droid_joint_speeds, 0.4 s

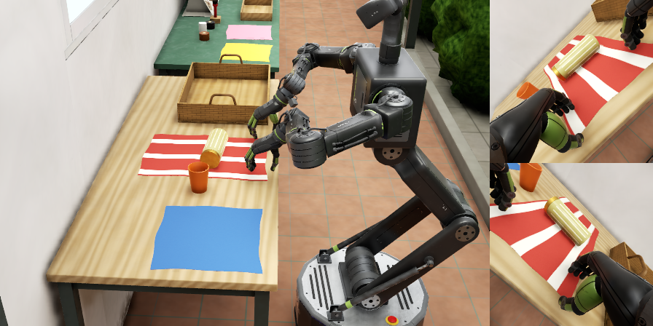R joints 62 58 -80 136 34 -80 74, 398 -178 37, 1 -1 -100, 100 8 0, 50, tips 15 15 124, 21 79 125, 4 79 125, -12 80 122, -27 82 109. L joints 85 35 -103 127 39 -74 87, 411 54 39, 1 -1 -100, -97 26 -1, 50, tips 15 -14 124, 21 -79 126, 4 -80 125, -12 -80 122, -27 -82 109. Torso joints 359. Base. Camera 505 1758 1061, -2 -86 -51, -100 1 1

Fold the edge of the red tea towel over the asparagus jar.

[-0.13, -0.02, -0.08, -0.08, -0.19, 0.11, 0.03, 0.48, 0.000, 0.000, 0.000, 0.000, 0.000, 0.000, 0.000, 0.000, 0.000, 0.000, 0.000, 0.000, 0.000, 0.000, 0.000, -0.09, -0.03, -0.11, -0.07, -0.17, 0.08, 0.06, 0.47, 0.000, 0.000, 0.000, 0.000, 0.000, 0.000, 0.000, 0.000, 0.000, 0.000, 0.000, 0.000, 0.000, 0.000, 0.000, 0.000, 0.000, 0.000, 0.000]
